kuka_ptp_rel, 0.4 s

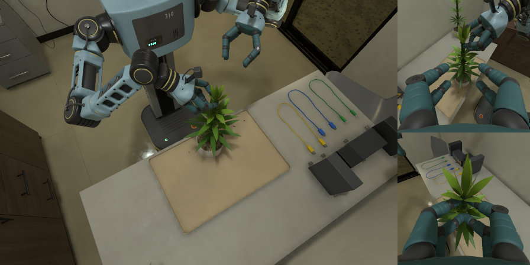R joints 68 34 -42 115 -107 79 -80, 498 -14 367, 45 64 -63, 84 -55 4, 7, tips 19 -10 129, 19 12 130, -19 5 130, -19 -4 130. L joints 62 54 -21 127 -85 82 -80, 427 117 426, 45 -68 -58, -83 -56 0, 50, tips 19 33 131, 19 -33 131, -19 -33 131, -19 32 131. Torso joints 697. Base. Camera 777 -221 908, -36 22 -91, 50 87 1

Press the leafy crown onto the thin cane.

R: PTP_REL {A1 0.43, A2 -0.50, A3 1.37, A4 0.28, A5 0.40, A6 1.64, A7 0.35}
R: GRIP(0.0)
L: PTP_REL {A1 0.18, A2 0.05, A3 0.13, A4 0.33, A5 0.10, A6 0.09, A7 0.35}
L: GRIP(50.2)
